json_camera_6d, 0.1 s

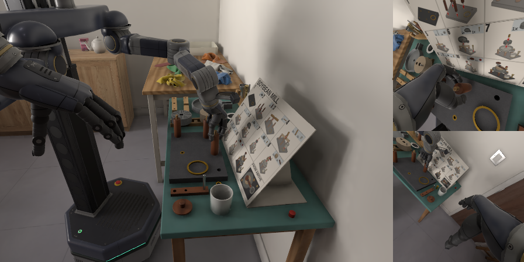R -190 17 379, 0 86 51, 94 -18 29, 96, tips 15 -12 123, 21 106 124, 4 106 125, -13 107 122, -28 104 102. L 69 21 862, -16 94 30, -57 16 -80, 33, tips 15 -23 124, 24 -71 125, 6 -70 125, -10 -41 62, -22 -40 56. Base. Camera 1301, -1 -86 -51
{"right": {"position": [-0.190, 0.017, 0.379], "rotation": [-0.341, -0.477, 0.810, 0.940, -0.177, 0.291], "gripper": 0.096, "thumb": [0.015, -0.012, 0.123], "index": [0.021, 0.106, 0.124], "middle": [0.004, 0.106, 0.125], "ring": [-0.013, 0.107, 0.122], "little": [-0.028, 0.104, 0.102]}, "left": {"position": [0.069, 0.021, 0.862], "rotation": [0.806, 0.300, -0.510, -0.570, 0.163, -0.805], "gripper": 0.033, "thumb": [0.015, -0.023, 0.124], "index": [0.024, -0.071, 0.125], "middle": [0.006, -0.070, 0.125], "ring": [-0.010, -0.041, 0.062], "little": [-0.022, -0.040, 0.056]}, "base": [0.000, 0.000, 0.000]}

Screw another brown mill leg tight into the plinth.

{"right": {"position": [-0.190, 0.017, 0.379], "rotation": [-0.341, -0.476, 0.811, 0.940, -0.176, 0.292], "gripper": 0.096, "thumb": [0.015, -0.012, 0.123], "index": [0.021, 0.106, 0.124], "middle": [0.004, 0.106, 0.125], "ring": [-0.013, 0.107, 0.122], "little": [-0.028, 0.104, 0.102]}, "left": {"position": [0.069, 0.021, 0.862], "rotation": [0.804, 0.302, -0.512, -0.573, 0.163, -0.804], "gripper": 0.033, "thumb": [0.015, -0.023, 0.124], "index": [0.024, -0.071, 0.125], "middle": [0.006, -0.071, 0.125], "ring": [-0.010, -0.040, 0.065], "little": [-0.022, -0.039, 0.058]}, "base": [0.000, 0.000, 0.000]}
